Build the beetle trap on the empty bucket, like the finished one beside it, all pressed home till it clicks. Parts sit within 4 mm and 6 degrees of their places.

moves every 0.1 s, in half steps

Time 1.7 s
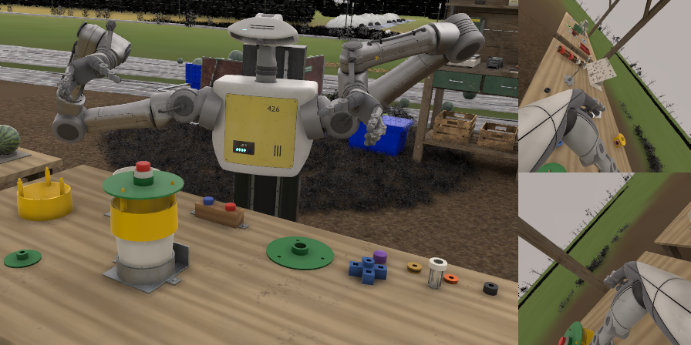C519 R400550560547525416412521457104t509490633i525612635m507613635r489613631e354598645 L550557519436520426423479561104t509510633i525388635m507387635r489387631e636516601

R503498501 L503498501
B498498500
B492492500
R499498504 L499498504 B484485500
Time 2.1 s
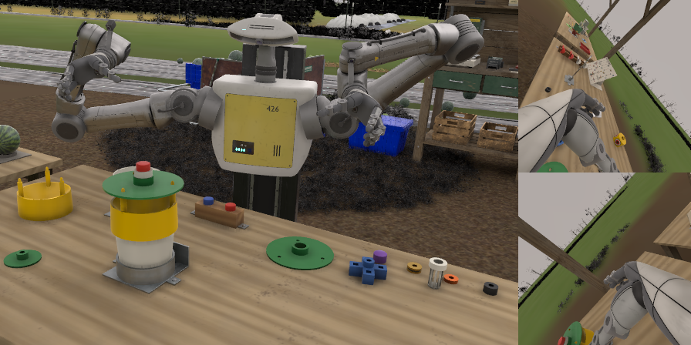C519 R399550561547525416412521457104t509490633i525612635m507613635r489613631e353598647 L550558520436520426423479561104t509510633i525388635m507387635r489387631e635516603

B476477500
B468470499
B462463499
B457459499
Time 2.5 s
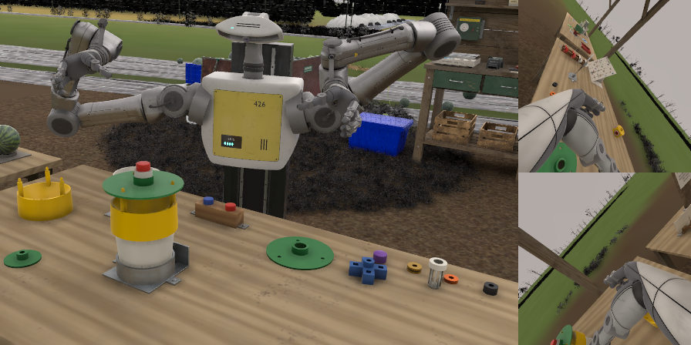C519 R388550578547525415412521457104t509490633i525612635m507613635r489613631e344598661 L538557537436520426424479561104t509510633i525388635m507387635r489387631e625516617

B454455500
B451453500
B450452499
B450453499
